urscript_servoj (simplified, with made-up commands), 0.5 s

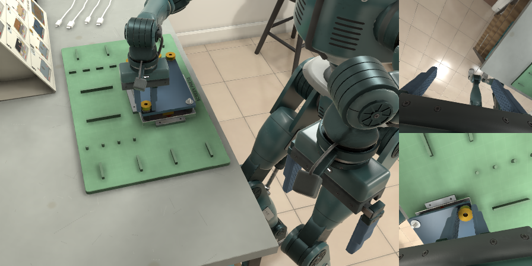R joints 45 45 -49 108 -117 104 161, 431 -234 64, 0 0 -100, 92 -39 0, 25. L joints 124 53 -110 83 -71 100 -152, 489 343 319, 0 0 -100, 0 -100 0, 110. Torso joints 384. Base. Camera 864 553 842, -44 -57 -70, -81 58 3
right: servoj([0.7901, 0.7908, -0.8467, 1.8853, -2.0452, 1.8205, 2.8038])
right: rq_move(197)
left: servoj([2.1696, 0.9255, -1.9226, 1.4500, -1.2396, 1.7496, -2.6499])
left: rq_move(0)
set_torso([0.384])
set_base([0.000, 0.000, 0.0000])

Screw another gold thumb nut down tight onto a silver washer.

right: servoj([0.7980, 0.7914, -0.8554, 1.8846, -2.0412, 1.8171, 2.7524])
right: rq_move(162)
set_base([0.000, 0.000, 0.0001])
